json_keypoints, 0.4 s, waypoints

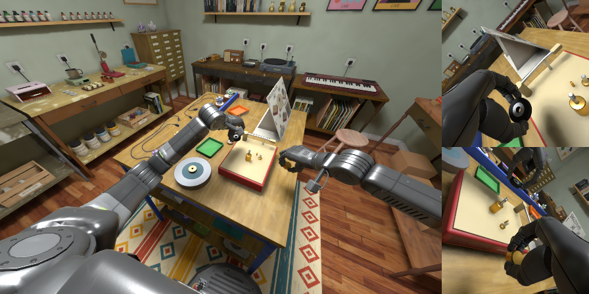R 502 -87 127, 32 9 -94, 53 81 26, 18, tips 16 31 124, 24 60 124, 5 67 125, -10 43 56, -22 41 51. L 583 147 154, 23 -3 -97, -91 34 -23, 37, tips 15 -21 124, 24 -73 125, 6 -73 125, -10 -42 56, -22 -42 51. Base. Camera 58 29 578, 69 25 -68, 34 -94 0
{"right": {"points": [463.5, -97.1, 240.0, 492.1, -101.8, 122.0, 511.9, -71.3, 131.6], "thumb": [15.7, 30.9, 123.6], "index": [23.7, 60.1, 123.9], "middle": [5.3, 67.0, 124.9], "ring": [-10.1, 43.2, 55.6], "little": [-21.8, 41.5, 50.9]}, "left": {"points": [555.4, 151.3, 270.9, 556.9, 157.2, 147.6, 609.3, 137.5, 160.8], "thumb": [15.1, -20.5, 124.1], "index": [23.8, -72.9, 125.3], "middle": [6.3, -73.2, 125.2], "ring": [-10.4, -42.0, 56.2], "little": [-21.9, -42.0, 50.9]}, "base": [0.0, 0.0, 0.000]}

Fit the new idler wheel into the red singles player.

{"right": {"points": [464.0, -98.2, 239.9, 496.6, -96.7, 123.9, 508.5, -78.4, 129.7], "thumb": [14.7, 41.9, 120.7], "index": [22.6, 58.3, 123.1], "middle": [5.1, 58.1, 121.8], "ring": [-10.2, 43.6, 55.4], "little": [-21.4, 41.5, 50.9]}, "left": {"points": [565.5, 33.1, 261.4, 550.4, 42.3, 140.8, 587.5, 21.6, 142.1], "thumb": [15.5, -33.1, 122.3], "index": [23.4, -66.4, 124.2], "middle": [6.0, -66.4, 123.9], "ring": [-10.6, -42.2, 56.1], "little": [-21.2, -41.1, 51.4]}, "base": [-0.1, 0.0, 0.000]}
